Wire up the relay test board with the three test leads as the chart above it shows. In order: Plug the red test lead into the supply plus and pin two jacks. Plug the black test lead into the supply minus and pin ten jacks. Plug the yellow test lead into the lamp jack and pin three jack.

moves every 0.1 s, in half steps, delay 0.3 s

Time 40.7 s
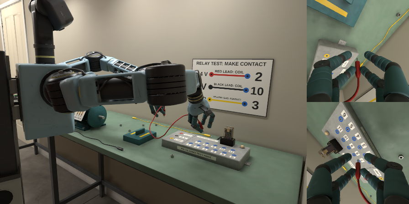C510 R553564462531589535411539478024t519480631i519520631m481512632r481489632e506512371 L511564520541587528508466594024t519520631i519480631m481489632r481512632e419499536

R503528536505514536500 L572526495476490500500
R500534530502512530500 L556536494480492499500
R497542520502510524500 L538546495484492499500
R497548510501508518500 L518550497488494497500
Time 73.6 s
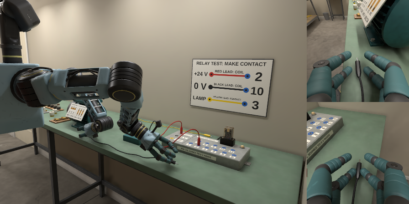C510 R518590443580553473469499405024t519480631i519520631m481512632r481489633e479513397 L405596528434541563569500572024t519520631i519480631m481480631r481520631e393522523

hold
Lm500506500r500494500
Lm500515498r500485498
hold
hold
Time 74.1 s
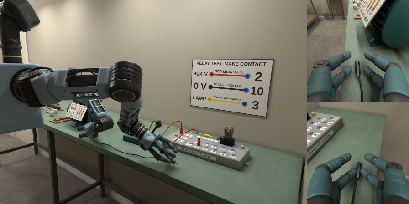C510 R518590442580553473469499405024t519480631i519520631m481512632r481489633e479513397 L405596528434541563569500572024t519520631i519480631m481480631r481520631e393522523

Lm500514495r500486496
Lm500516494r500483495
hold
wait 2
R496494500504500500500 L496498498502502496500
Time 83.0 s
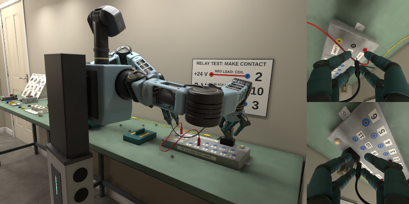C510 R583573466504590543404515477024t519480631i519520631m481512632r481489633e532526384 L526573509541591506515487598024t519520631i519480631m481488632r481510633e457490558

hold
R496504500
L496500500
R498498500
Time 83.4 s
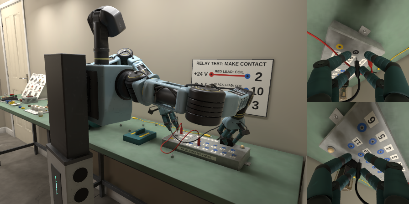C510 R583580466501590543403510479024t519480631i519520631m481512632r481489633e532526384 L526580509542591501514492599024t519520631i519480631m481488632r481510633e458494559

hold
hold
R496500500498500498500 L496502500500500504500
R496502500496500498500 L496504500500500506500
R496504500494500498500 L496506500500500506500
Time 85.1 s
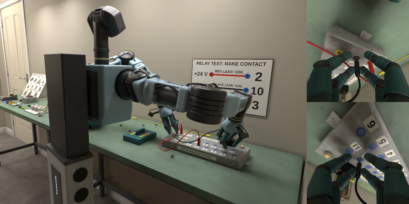C510 R583584466501592540403510479024t519480631i519520631m481512632r481489633e533526385 L526584509538592501514493599024t519520631i519480631m481488632r481510633e460497559

R498498500 L498498500
hold
hold
hold
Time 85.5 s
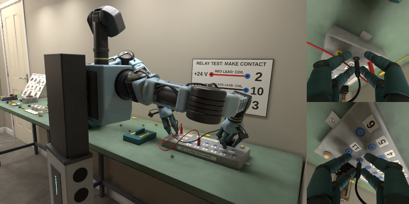C510 R582584466501592540403510479024t519480631i519520631m481512632r481489633e533526385 L526585509538592501514493599024t519520631i519480631m481488632r481510633e460497559

hold
hold
R498504500 L498504500
R498508500 L498508500
R498512500 L498512500
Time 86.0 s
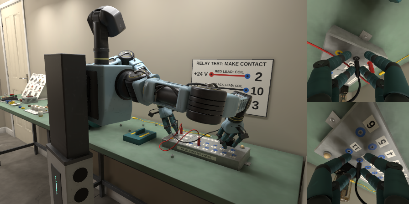C510 R582584466501592540403510479024t519480631i519520631m481512632r481489633e533526385 L526584509538592501514493599024t519520631i519480631m481488632r481510633e460497559

R498514500 L498514500
L498514500
hold
hold
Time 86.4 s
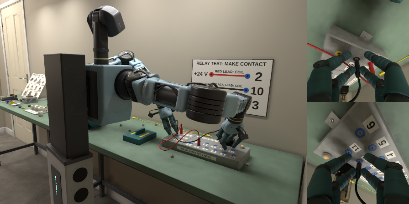C510 R582585466501591540403510479024t519480631i519520631m481512632r481489633e533525385 L526586509538592501514493599024t519520631i519480631m481493630r481506631e460497559

hold
hold
hold
R498498500500500500500
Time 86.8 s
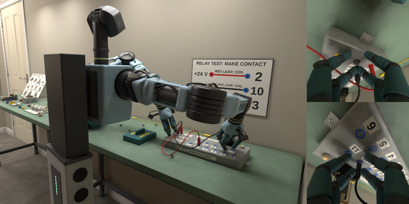C510 R582586466501591541403511479024t519480631i519520631m481512632r481489633e533525385 L526587509538592501514493599024t519520631i519480631m481494630r481505631e461498558

hold
hold
R498500500
hold
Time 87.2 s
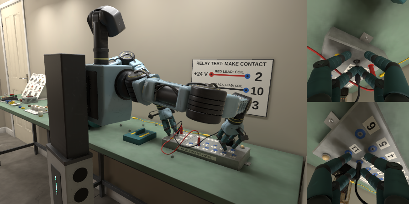C510 R583586466501591541403510479024t519480631i519520631m481512632r481489633e533526385 L526587509538592501514493599024t519520631i519480631m481494630r481505631e461498558

hold
hold
hold
Lm500494501r500507500
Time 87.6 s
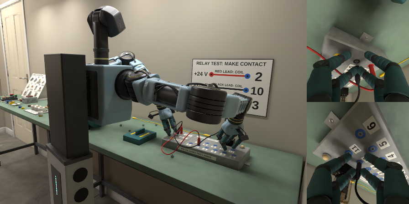C510 R583586466501591541403510479024t519480631i519520631m481512632r481489633e533526385 L526587509538592501514493599024t519520631i519480631m481494630r481505631e461498558

hold
hold
Lm500495501
Lm500498500
hold
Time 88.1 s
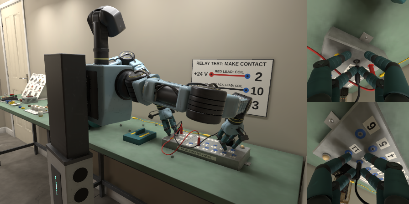C510 R583586466501591541403510479024t519480631i519520631m481512632r481489633e533525385 L526587509538592501514493599024t519520631i519480631m481490631r481510631e461498558

Lm500501500
hold
hold
Lm500499500r500499500
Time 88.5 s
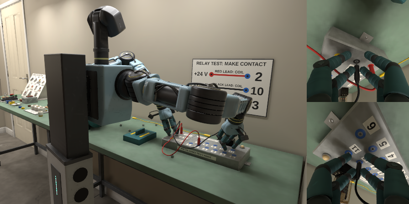C510 R583586466501591541403510479024t519480631i519520631m481512632r481489633e533525385 L526587509538592501514493599024t519520631i519480631m481487631r481512631e461498558

hold
hold
hold
hold
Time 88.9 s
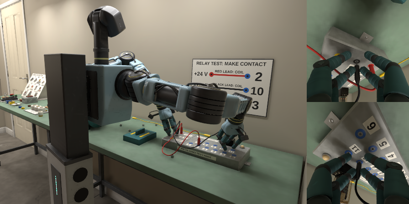C510 R583586466501591541403510479024t519480631i519520631m481512632r481489633e533525385 L526587509538592501514493599024t519520631i519480631m481487631r481512631e461498558

hold
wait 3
Lm500497500r500497500
hold
hold
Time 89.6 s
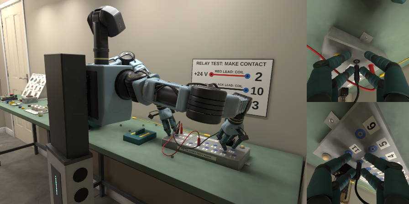C510 R583586466501591541403510479024t519480631i519520631m481512632r481489633e533525385 L526587509538592501514493599024t519520631i519480631m481486631r481511631e461498558

hold
hold
hold
hold
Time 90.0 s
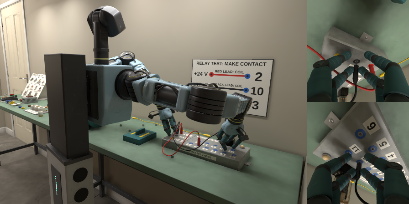C510 R583586466501591541403510479024t519480631i519520631m481512632r481489633e533525385 L526587509538592501514493599024t519520631i519480631m481484631r481508631e461498558

hold
hold
Lm500497500
hold
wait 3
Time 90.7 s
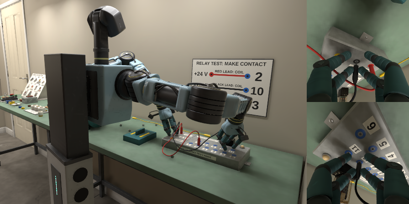C510 R583586466501591541403510479024t519480631i519520631m481512632r481489633e533525385 L526587509538592501514493599024t519520631i519480631m481483631r481508631e461498558

hold
hold
hold
hold
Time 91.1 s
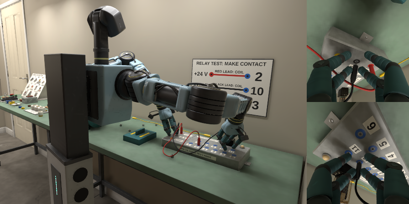C510 R583586466501591541403510479024t519480631i519520631m481512632r481489633e533525385 L526587509538592501514493599024t519520631i519480631m481481631r481508631e461498558

Lm500507500r500512500
hold
Lm500507499r500510500
Lm500508499
Lm500509498
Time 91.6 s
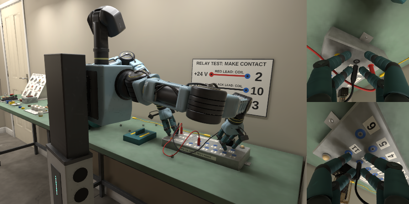C510 R583586466501591541403510479024t519480631i519520631m481512632r481489633e533525385 L526587509538592501514493599024t519520631i519480631m481484632r481515631e461498558

hold
Lm500502500
Lm500496501
Lm500495501
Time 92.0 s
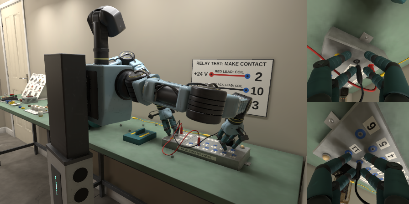C510 R583586466501591541403510479024t519480631i519520631m481512632r481489633e533525385 L526587509538592501514493599024t519520631i519480631m481492630r481520631e461498558

Lm500495501
hold
hold
hold
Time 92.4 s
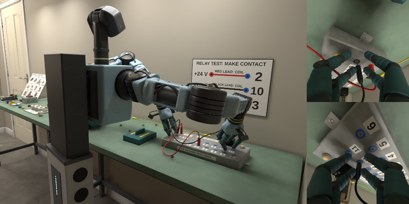C510 R583586466501591541403510479024t519480631i519520631m481512632r481489633e533525385 L526587509538592501514493599024t519520631i519480631m481490631r481520631e461498558

hold
hold
hold
hold
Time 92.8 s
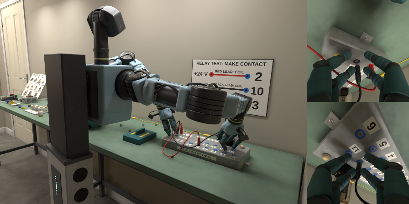C510 R583586466501591541403510479024t519480631i519520631m481512632r481489633e533525385 L526587509538592501514493599024t519520631i519480631m481488631r481520631e461498558

L500500498
L502500498
L504500498
L504500498
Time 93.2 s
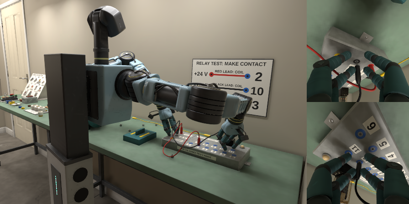C510 R583586466501591541403510479024t519480631i519520631m481512632r481489633e533525385 L526587509538592501514493599024t519520631i519480631m481488631r481520631e461498558

hold
hold
hold
L500500500500500502500
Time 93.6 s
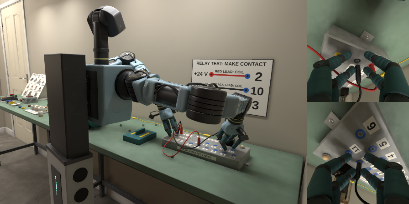C510 R583586466501591541403510479024t519480631i519520631m481512632r481489633e533525385 L527587509538592501514493599024t519520631i519480631m481488631r481520631e461498558

L500500500500500504500
L500498498500500506500
L500498498501500508500
L502498498501500508500m500499499
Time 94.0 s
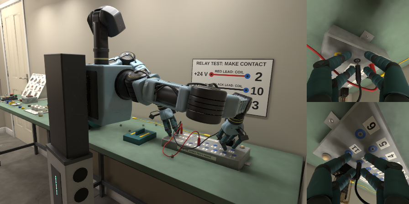C510 R583586466501591541403510479024t519480631i519520631m481512632r481489633e533525385 L527587509538593501514493599024t519520631i519480631m481488631r481520631e461499558

L502498498503498510500
L502498498503498510500m500500499
L500498498503500510500m500500501
L500498500501500508500m500500501
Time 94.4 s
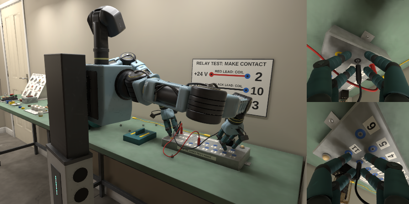C510 R583586466501591541403510479024t519480631i519520631m481512632r481489633e533525385 L527587508533594502515493599024t519520631i519480631m481487631r481520631e462499557

L500498500
hold
hold
hold
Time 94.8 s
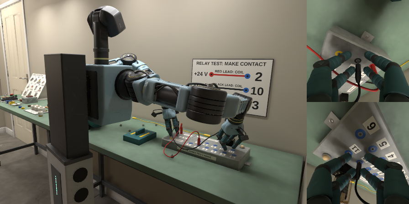C510 R583586466501591541403510479024t519480631i519520631m481512632r481489633e533525385 L528587508527596503514493599024t519520631i519480631m481487631r481520631e463501555

hold
hold
L496500502
hold
L494500502
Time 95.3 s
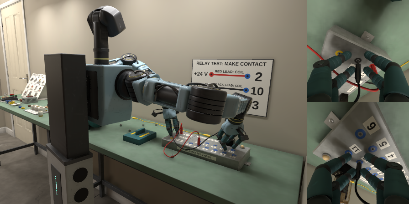C510 R583586466501591541403510479024t519480631i519520631m481512632r481489633e533526385 L528587508527596503514493599024t519520631i519480631m481487631r481520631e464501555

L492500501
hold
hold
L498498500
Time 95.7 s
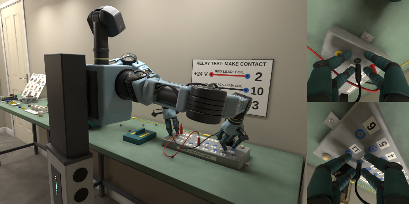C510 R583586466501591541403510479024t519480631i519520631m481512632r481489633e533525385 L528587508527596503514493599024t519520631i519480631m481487631r481520631e463501555

hold
hold
hold
hold
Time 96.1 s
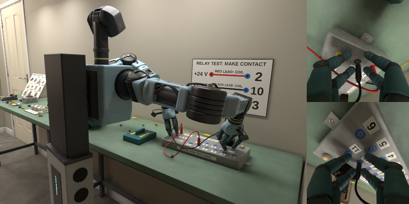C510 R583586466501591541403510479024t519480631i519520631m481512632r481489633e533525385 L527587508527596503514493599024t519520631i519480631m481487631r481520631e463501556

Lm500509498r500485498
hold
Lm500509497
Lm500513495r500484496
Lm500514494r500483495
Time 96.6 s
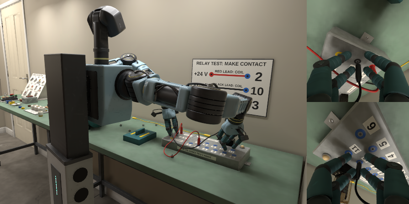C510 R583586466501591541403510479024t519480631i519520631m481512632r481489633e533526385 L527587508527596503514493599024t519520631i519480631m481488631r481518631e463501556

hold
Lm500515493
hold
hold
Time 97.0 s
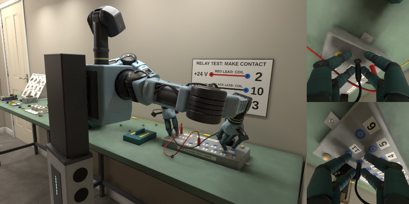C510 R583586466501591541403510479024t519480631i519520631m481512632r481489633e533525385 L527587508527596503514493599024t519520631i519480631m481489632r481512632e463501556

L498502500
L498504500498500502500
L498506502499500510500
L498506502499498518500
L500508500500498522500
